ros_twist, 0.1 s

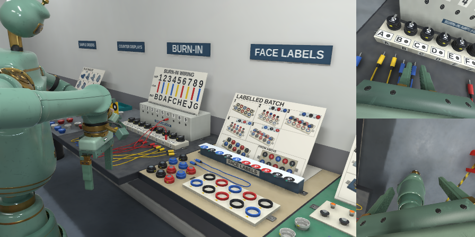R 284 -369 157, -1 0 -100, -54 -84 0, 110. L 485 413 43, 64 31 -70, 44 -90 0, 21. Base. Camera 227 -1131 528, 34 90 -28, 93 -36 -1

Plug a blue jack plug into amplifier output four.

right_twist: {linear: {x: 0.000, y: 0.000, z: 0.000}, angular: {x: 0.00, y: 0.00, z: 0.00}}
right_gripper: {position: 0.110}
left_twist: {linear: {x: 0.002, y: -0.001, z: -0.085}, angular: {x: 0.00, y: 0.00, z: 0.00}}
left_gripper: {position: 0.021}
cmd_vel: {linear: {x: 0.000, y: 0.000}, angular: {z: 0.00}}
